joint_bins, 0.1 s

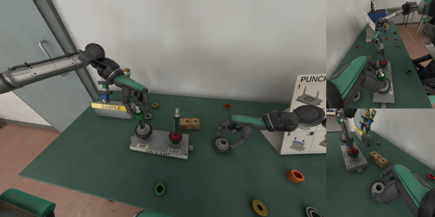R joints 83 72 -86 111 117 -47 -9, 443 -153 56, -34 37 -86, 74 68 0, 33, tips 15 13 124, 15 80 125, 7 44 74, -10 40 65, -21 39 59. L joints 111 70 -97 108 138 -74 -26, 396 171 180, -47 -18 -86, -37 93 1, 15, tips 16 -26 125, 15 -67 125, 7 -45 64, -10 -43 56, -22 -41 51. Torso joints 210. Base. Head 13 33. Camera 159 20 444, 71 19 -67, 23 -97 -4

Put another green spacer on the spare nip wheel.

129 129 129 129 128 127 129 89 128 128 128 128 128 128 128 128 128 128 128 128 128 128 128 132 128 116 129 128 135 122 0 128 128 128 128 128 128 128 128 128 128 128 128 128 128 128 126 128 128 128 128 128
